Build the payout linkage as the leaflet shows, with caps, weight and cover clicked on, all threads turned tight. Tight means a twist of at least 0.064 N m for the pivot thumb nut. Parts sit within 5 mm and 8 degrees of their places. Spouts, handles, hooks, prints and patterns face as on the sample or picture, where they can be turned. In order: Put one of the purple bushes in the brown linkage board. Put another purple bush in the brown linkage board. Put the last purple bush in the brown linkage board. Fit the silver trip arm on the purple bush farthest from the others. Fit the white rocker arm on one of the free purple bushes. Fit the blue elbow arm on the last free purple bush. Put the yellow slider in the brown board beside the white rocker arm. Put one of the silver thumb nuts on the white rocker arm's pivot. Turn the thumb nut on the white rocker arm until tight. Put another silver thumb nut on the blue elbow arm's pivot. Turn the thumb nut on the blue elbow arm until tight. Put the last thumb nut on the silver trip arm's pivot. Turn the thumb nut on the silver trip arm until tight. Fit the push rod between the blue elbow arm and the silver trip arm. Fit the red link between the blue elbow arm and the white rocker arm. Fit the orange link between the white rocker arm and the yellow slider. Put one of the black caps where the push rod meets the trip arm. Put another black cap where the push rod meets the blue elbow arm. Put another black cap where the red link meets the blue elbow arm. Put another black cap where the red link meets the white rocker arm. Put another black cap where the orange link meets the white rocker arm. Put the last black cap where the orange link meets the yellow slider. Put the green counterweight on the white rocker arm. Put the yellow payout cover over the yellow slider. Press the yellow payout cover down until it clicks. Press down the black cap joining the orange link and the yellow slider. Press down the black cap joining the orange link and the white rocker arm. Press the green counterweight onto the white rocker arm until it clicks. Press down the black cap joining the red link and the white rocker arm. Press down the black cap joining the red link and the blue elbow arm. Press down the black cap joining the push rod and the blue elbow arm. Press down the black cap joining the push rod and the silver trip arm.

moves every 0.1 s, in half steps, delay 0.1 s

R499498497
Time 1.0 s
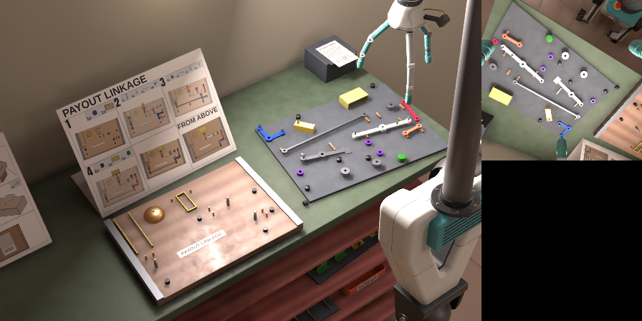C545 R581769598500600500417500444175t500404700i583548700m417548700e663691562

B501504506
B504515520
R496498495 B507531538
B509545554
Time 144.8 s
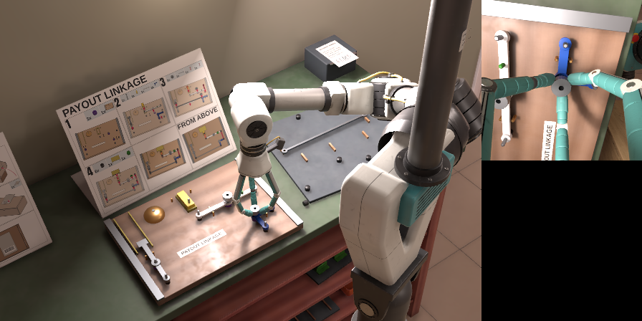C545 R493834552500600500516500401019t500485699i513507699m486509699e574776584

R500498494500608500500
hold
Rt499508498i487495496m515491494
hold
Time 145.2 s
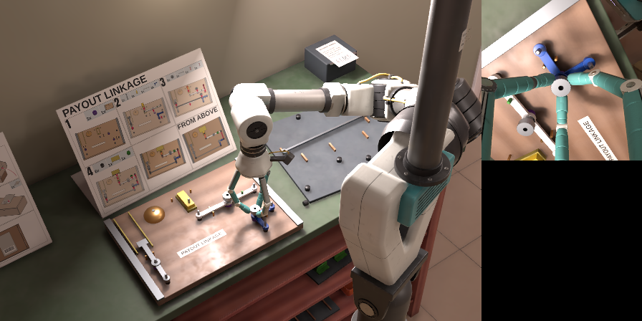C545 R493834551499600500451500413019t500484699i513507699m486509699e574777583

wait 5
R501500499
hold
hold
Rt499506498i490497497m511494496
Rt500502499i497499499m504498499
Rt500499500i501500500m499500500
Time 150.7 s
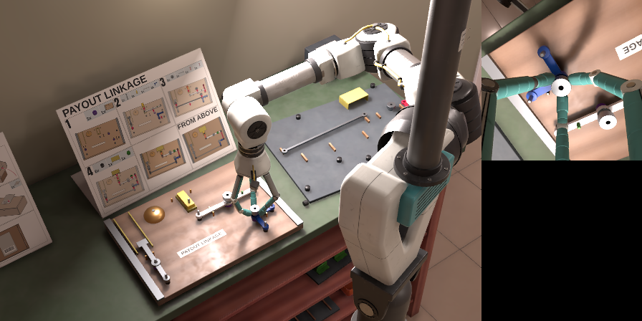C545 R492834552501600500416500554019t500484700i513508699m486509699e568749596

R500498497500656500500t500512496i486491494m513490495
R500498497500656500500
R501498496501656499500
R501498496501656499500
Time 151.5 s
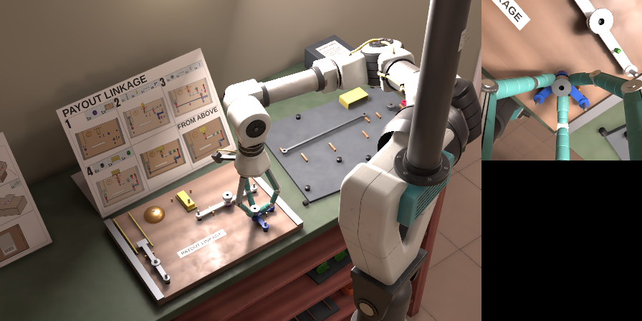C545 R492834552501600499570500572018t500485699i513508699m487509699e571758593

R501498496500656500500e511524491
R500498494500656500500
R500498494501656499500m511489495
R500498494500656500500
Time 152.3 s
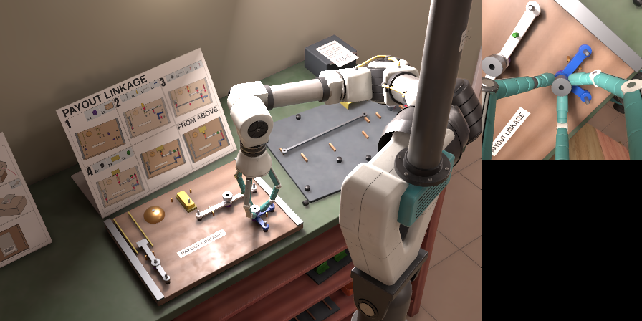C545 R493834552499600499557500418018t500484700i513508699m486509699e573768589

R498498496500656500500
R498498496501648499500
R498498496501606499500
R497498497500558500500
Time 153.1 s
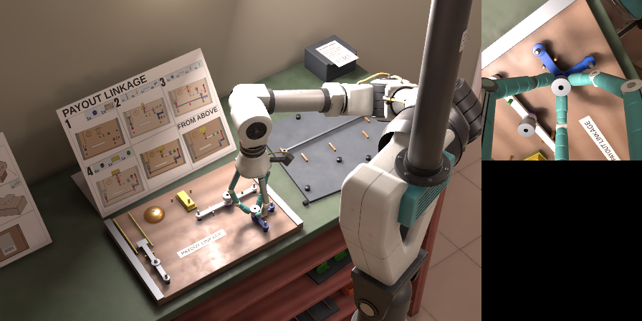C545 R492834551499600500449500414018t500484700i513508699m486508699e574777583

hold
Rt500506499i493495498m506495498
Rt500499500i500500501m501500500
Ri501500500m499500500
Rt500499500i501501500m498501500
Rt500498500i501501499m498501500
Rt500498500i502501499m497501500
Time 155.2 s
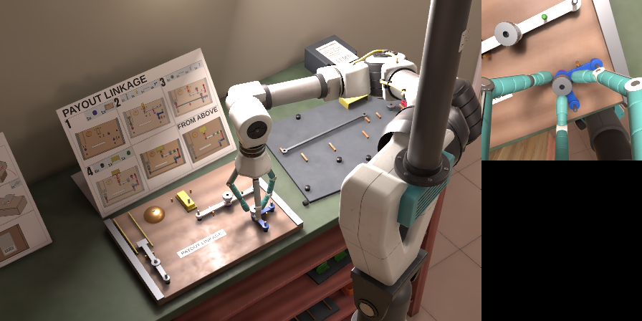C545 R492835551500600500597500475028t500480700i518510700m482510699e572764591

R500498497500344500500
R500498497500344500500
R500498497500344500500
R500498497499344501500
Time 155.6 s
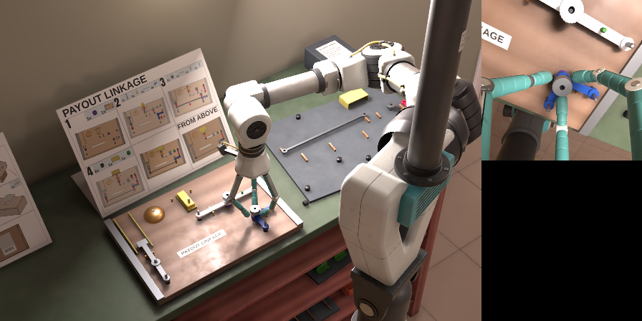C545 R492835552500600500587500549028t500480700i518510700m482510699e570759593

R500498497500344500500
R500496497500344500500
R500498497500344500500
R500498497500344500500
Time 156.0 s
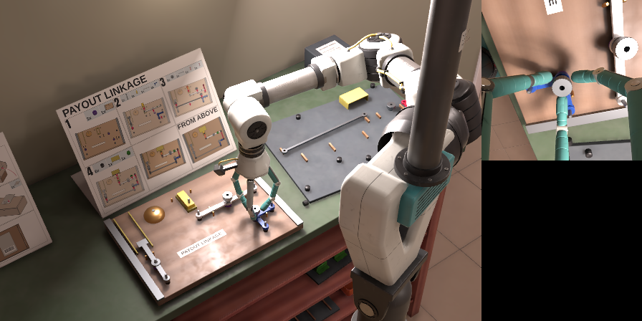C545 R492835552500600500506500600028t500480700i518510700m482510699e569754594

R500498497500344500500
R501498496500344500500
R501498496500344500500
R500498497500344500500
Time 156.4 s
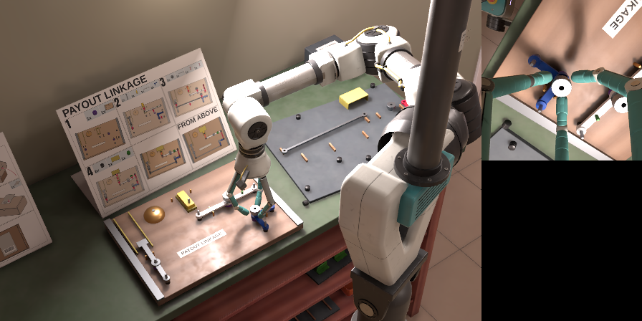C545 R492835552500600500434500575028t500480700i518510700m482510699e568750596

R500496497500372500500t500506500i495497500m504497500
R500498497501418499500
Rt500502500i495497500m504497500
Rt500503499i499499500m501499500
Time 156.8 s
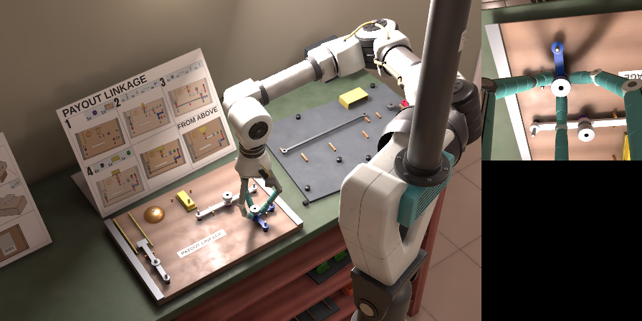C545 R492834552500600500400500499022t500482701i514508700m484509700e567747596

R500498497500498500500t500508497i494497497m506496497
Rt500512496i488494495m512494495
Rt500514495i485492494m515492494
Rt500513496
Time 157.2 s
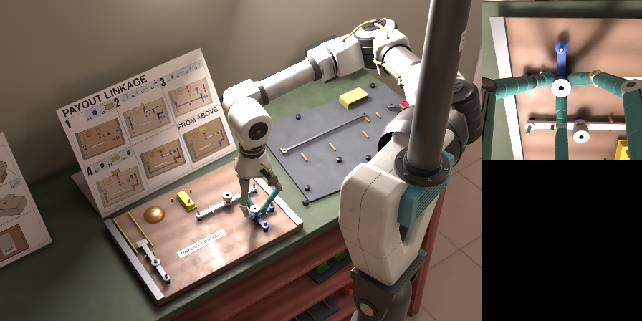C545 R492835552500600501400500494020t500483700i513508699m485508699e567746596

R499496499500526500500
R499496499500574500500
R499498499500618500500
R499498499500644500500
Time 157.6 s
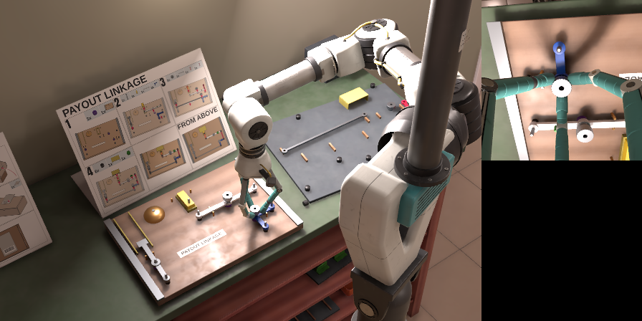C545 R492835552500600500400500507019t500484699i513507699m486509699e567747596

R500498497500652500500m513490495
R500496497500656500500
R500498497501656499500
R500498497501656499500
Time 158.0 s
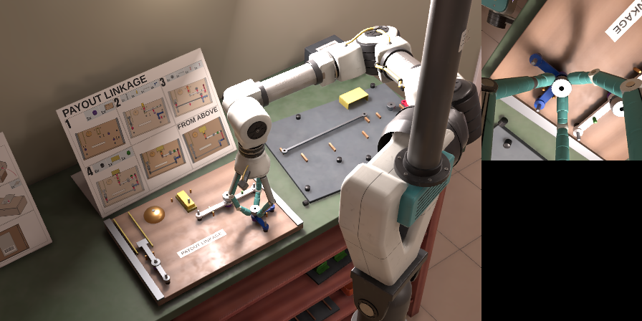C545 R492835552501600500438501579019t500484699i513506699m486509699e568751595

R500498497500656500500i485494495m513489495
R501498499500656500500
R503498497500656500500
R503498497501656499500
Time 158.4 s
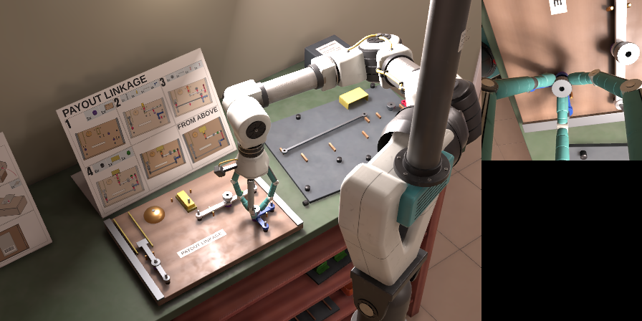C545 R492835552501600499511501599019t500485699i513507699m486509699e570756594

R501498496501656499500
R501498496501656499500e513522493
R501498496500656500500i484494494
R501498496500656500500
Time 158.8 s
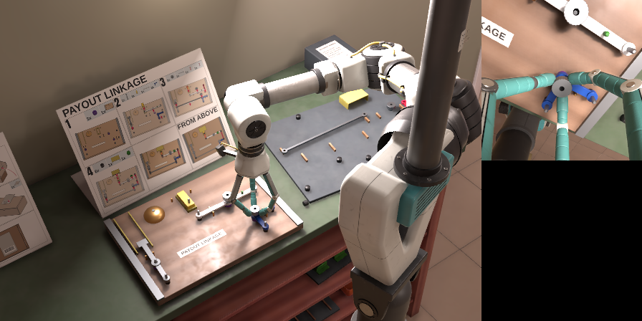C545 R492835552500600499589500545019t500485699i513507699m486509699e571760592

R501498496500656500500
R501498493501656499500
R501498493501654499500
R500498494501654499500
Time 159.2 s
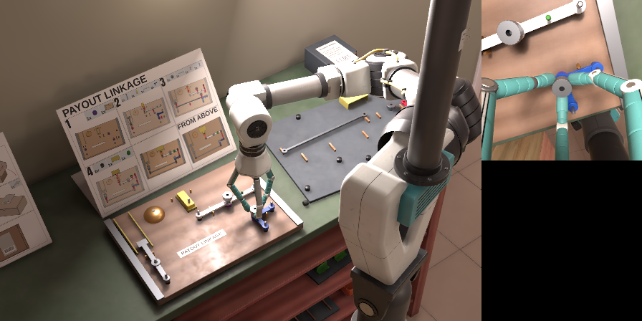C545 R492835552500600499591500459019t500485699i513508699m486509699e573765590

R500498494500656500500
R500498494500656500500
R500498494500656500500
R497498494500656500500
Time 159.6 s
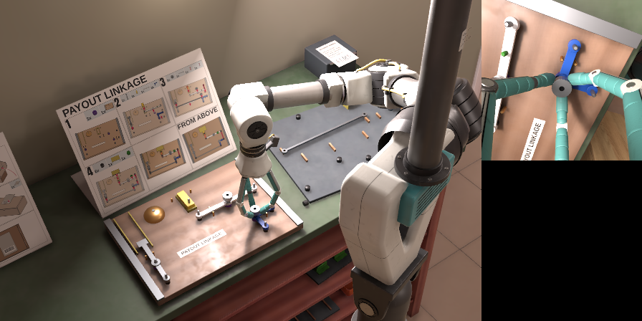C545 R493835552500600500527500404019t500484699i513508699m486509699e574771587

R497498494500630500500
R498498496503582500500
hold
hold
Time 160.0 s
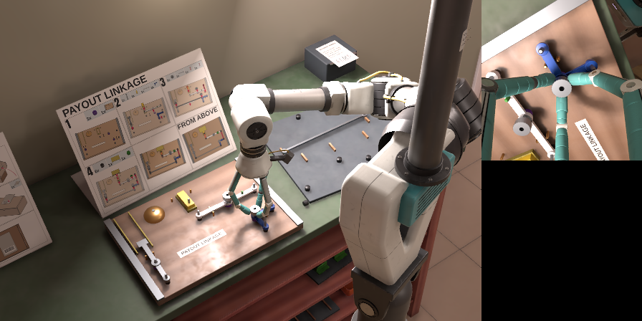C545 R493835552500600500453500412019t500484699i513507699m485509699e574776584

R497498497500502500500
hold
Rt500508498i488496496m510491496
Rt500503499i496498499m503497499
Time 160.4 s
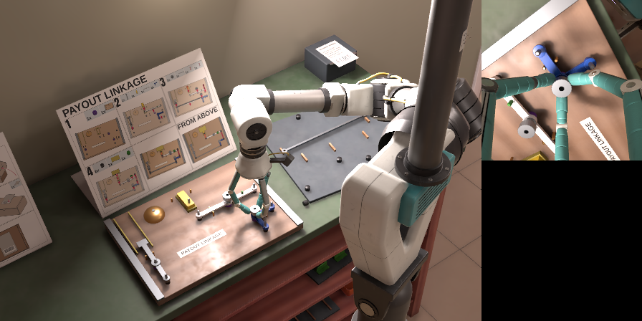C545 R493835552500600501449500414019t500484699i513508699m486509699e574777583

Rt500499500i501500500m500501500
Ri501501500m499501500
Rt500499500i501501500m498501500
Rt500498500i501501500m498501500
Ri502502500m498501500
hold
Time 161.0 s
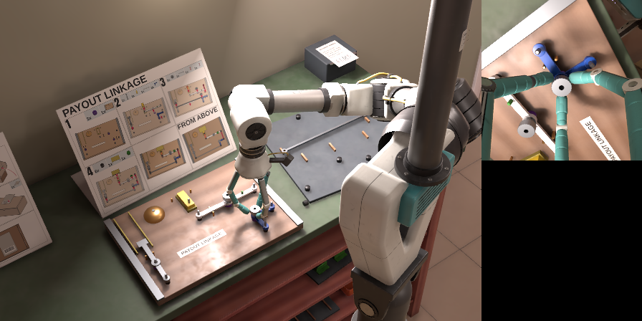C545 R492835552500600500449500414024t500481700i515509700m484510699e574777583

Rt500499500
Ri501500500
R500498497500492500500i501500500
R500498497500452500500
R500498497500404500500
R501496499500366500500
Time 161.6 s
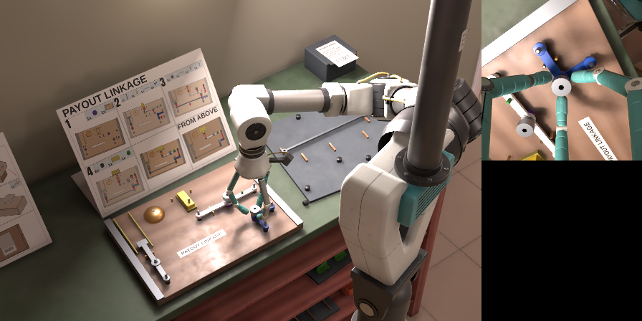C545 R492835552500600500455500411028t500479700i518510700m482510700e574776584

R501498496500350500500
R500498497500346500500
R500498497500344500500
R500498497500344500500
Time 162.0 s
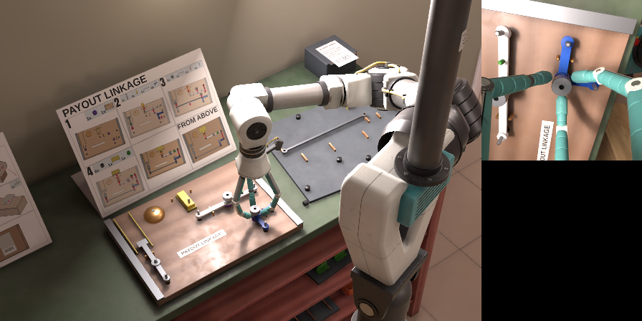C545 R492835552500600500521500402028t500479700i518510700m482510700e573770587

R500498497500344500500
R500498497499344501500
R501496499500344500500
R501498499500344500500
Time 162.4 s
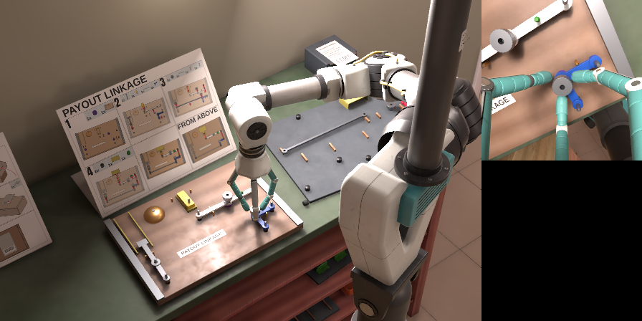C545 R492835551500600500593500464028t500479700i518510700m482510700e572764591

R500498497500344500500
R500498497500344500500
R500498497500344500500
R500498497500344500500
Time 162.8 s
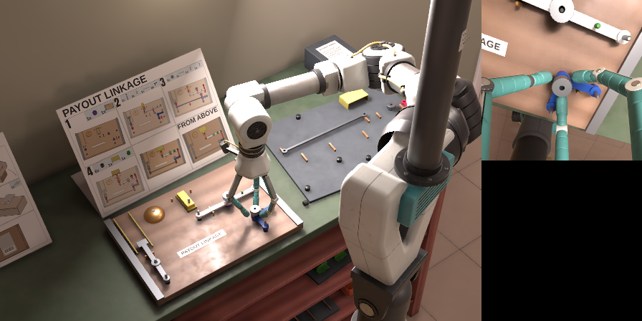C545 R492835552500600500587500550028t500479700i518510700m482510700e571759593

R500496497500344500500
R500498497500344500500
R501498496499344499500
R500498497500344500500
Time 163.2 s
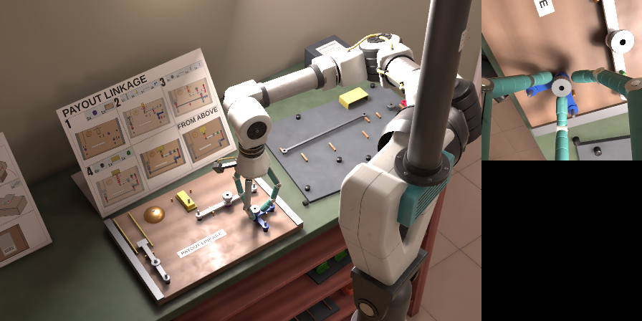C545 R492835552500600500517500599028t500479700i518510700m482510700e569754594

R498498496500344500500
R500496497500344500500
R501498496500344500500
R500496497500344500500
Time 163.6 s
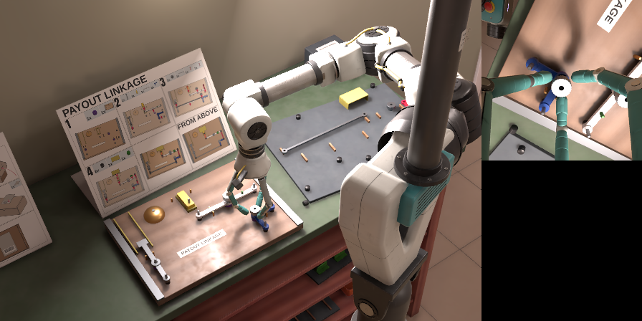C545 R492835552500600500434500575028t500479700i518510700m482510700e568750595

R500498497500354500500t500504500i497498500m502498500
R500498497500394500500t500506500i495497500m504497500
Rt500506500m504498500
R500498497500478500500t500501500i495497500m505498500
